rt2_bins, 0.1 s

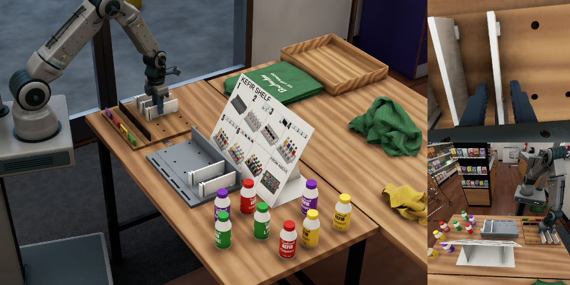R 513 195 35, 1 0 -100, 29 -96 0, 27. Base. Camera 175 -2008 1438, 20 79 -58, 97 -25 0

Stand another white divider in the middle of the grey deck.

0 128 128 128 128 128 128 254 128 128 128
